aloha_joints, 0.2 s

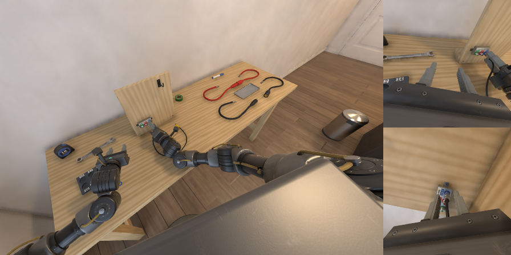R joints 37 6 -81 62 46 -14 -75, 685 -1 935, 95 30 0, 14 -45 -88, 32. L joints 24 30 -69 116 59 -57 -168, 561 180 967, 91 -4 -42, -4 -100 0, 50. Torso joints 843. Base. Camera 121 -28 1534, 59 -23 -77, -36 -93 0
[0.413, 0.518, -1.200, 2.023, 1.030, -0.992, -2.924, 0.46, 0.644, 0.110, -1.415, 1.085, 0.804, -0.251, -1.305, 0.29, 0.843, 0.000, 0.000, 0.000]

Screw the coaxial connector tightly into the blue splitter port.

[0.413, 0.518, -1.200, 2.022, 1.029, -0.991, -2.923, 0.46, 0.692, 0.117, -1.534, 1.067, 0.858, -0.308, -1.539, 0.29, 0.843, 0.000, 0.000, 0.000]
